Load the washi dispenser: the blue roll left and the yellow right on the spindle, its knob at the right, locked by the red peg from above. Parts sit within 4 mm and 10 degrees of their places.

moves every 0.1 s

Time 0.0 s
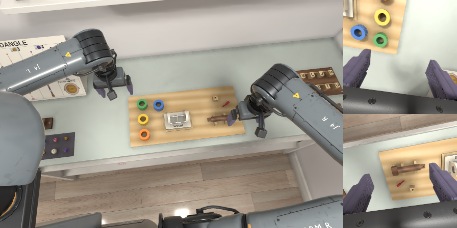C569 R563676311500600500401500487094e589582246 L447675339500600500401500487094e393593289

hold
hold
R501501500500500501500
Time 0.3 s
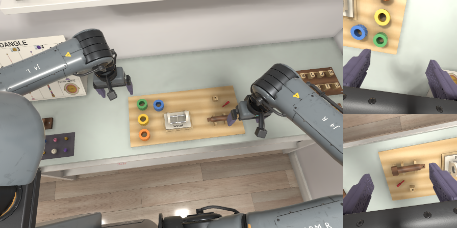C569 R563676311500600500401500487094e589582246 L447675339500600500401500487094e393593289

R502502500500500502500
R504502500501499503500
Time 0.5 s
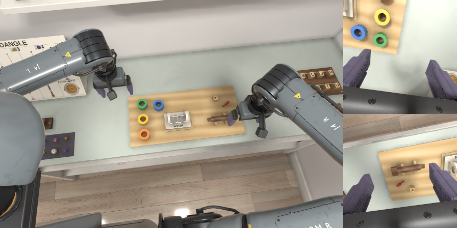C569 R564677311498600500401498487094e589583245 L447675339500600500401500487094e393593289

R505503500501499504500
R505505499501499505500
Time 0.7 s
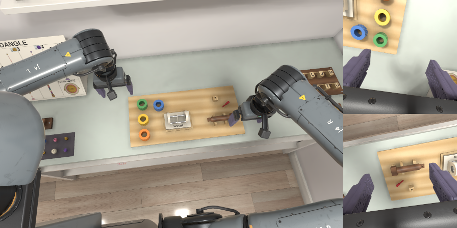C569 R565677311495600501401496486094e591585244 L447675339500600500401500487094e393593289

R505507500502498506500
R504509501502498507500e510519491
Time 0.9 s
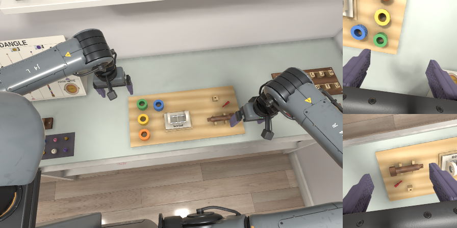C569 R566679311491600502402491485094e593588242 L447675339500600500401500487094e393593289

R503511501502497508500e511523491
R501513501503496509500e510525491
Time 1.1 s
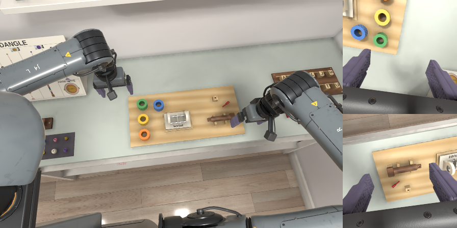C569 R567681311484599503403485482094e595593240 L447675339500600500401500487094e393593289

R499515503503495510500e510528493
R495517504503493511500e509529496
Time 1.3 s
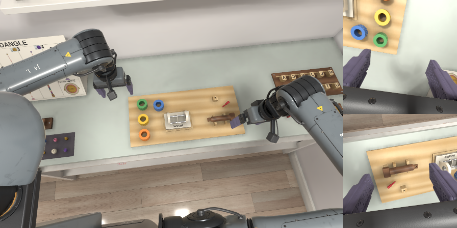C569 R566685312477597505405478478094e597599238 L447675339500600500401500487094e393593289

R490519506504491511500e507529499
R486520508505490511500e505533503
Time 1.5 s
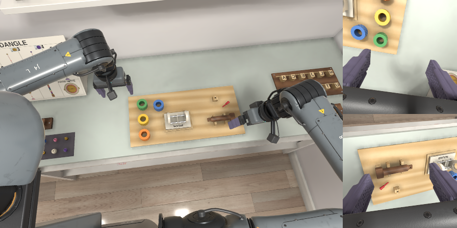C569 R564689313468594506409471471094e599606238 L447675339500600500401500487094e393593289

R482520510506489511500e504534505
R477519513506488511500e503533510
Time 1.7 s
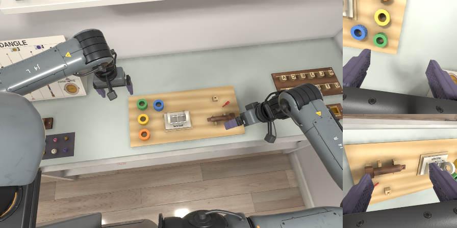C569 R560693315459591506415464462094e600614239 L447675339500600500401500487094e393593289

R472519515507486511500e499531516
R468518515507484510500e497531519
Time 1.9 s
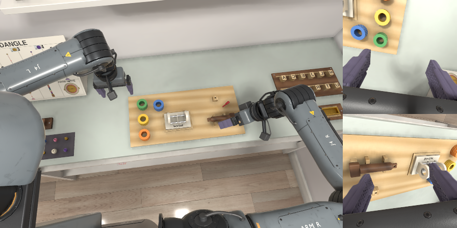C569 R554697319450587506423459451094e599621242 L447675339500600500401500487094e393593289

R466515517508483509500e494526522
R463513519509483508500e492521526
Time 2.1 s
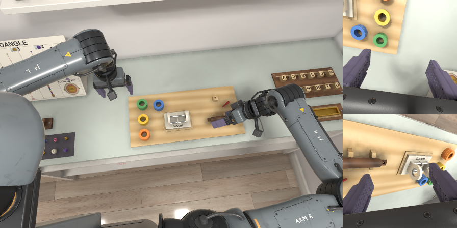C569 R546701322444583504433457439094e598627248 L447675339500600500401500487094e393593289

R462509520509482507500e489518530
R462508519509481506500e486515530
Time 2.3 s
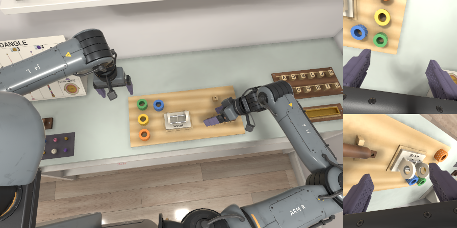C569 R538703326439579501445458427094e596631254 L447675339500600500401500487094e393593289

R463504519510481504500e486508533
R465502518511481503500e485505531
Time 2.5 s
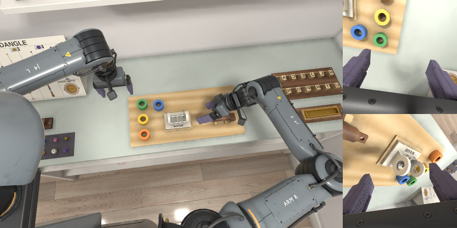C569 R529705331436577497458462417094e592633262 L447675339500600500401500487094e393593289

R468499518511481502500e483502531
R471498517510482500500e483494531
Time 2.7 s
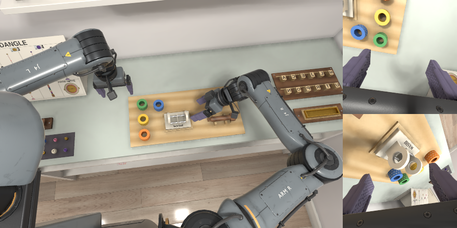C569 R522704334435576494472469409094e588634269 L447674339500600500401500487094e393593289

R474496517510483499500e483491529
R478494516510483498500e482491527
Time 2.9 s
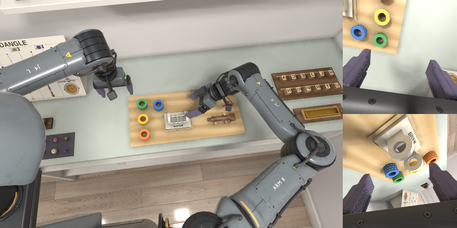C569 R516704338437577491485477404094e584632275 L447675339500600500401500487094e393593289

R482494515509485498500e483488523
R486494515509487498500e486486521
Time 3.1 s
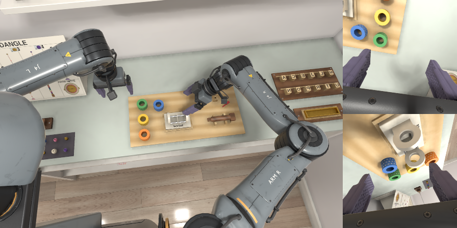C569 R512702342439578489497484401094e580629281 L447675339500600500401500487094e393593289

R489493513508488497500e486486517
R491492512507489497500e486487515
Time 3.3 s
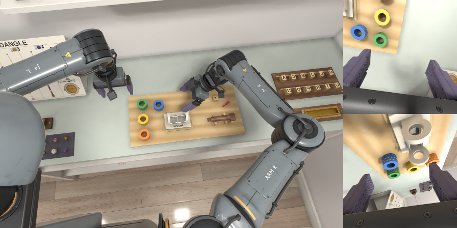C569 R509701345442580489506490401094e577626284 L447675339500600500401500487094e393593289

R493493511507490497500e489488513
R496494509506492497500e492489510
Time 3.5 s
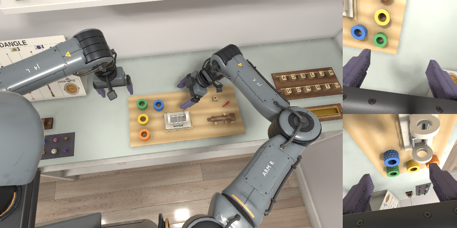C569 R508699347444582489514496401094e574623287 L447675339500600500401500487094e393593289

R497495507504494497500e492491508
R498496505503496498500e495493505
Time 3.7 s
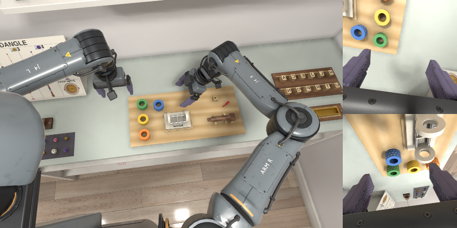C569 R507698349447584489519499402094e572621289 L447675339500600500401500487094e393593289

R499497503502498499500
hold
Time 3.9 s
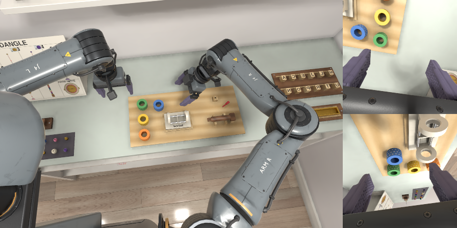C569 R507697350447584489520500402094e572620289 L447674339500600500401500487094e393593289

hold
hold
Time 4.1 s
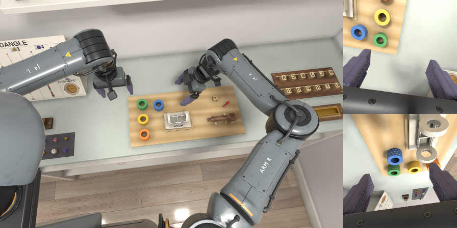C569 R507697350448584489520500402094e572620289 L447675339500600500401500487094e393593289

R489510504499491501472
R479520508498481503500
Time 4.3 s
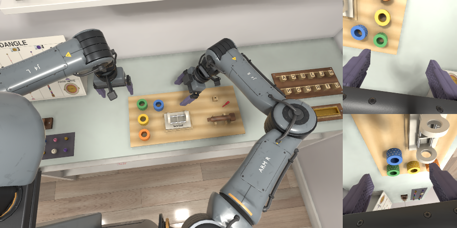C569 R505699350448584486526500403094e568621292 L447675338500600500401500487094e393593289

R472524509497477504500
R472525509497477505500
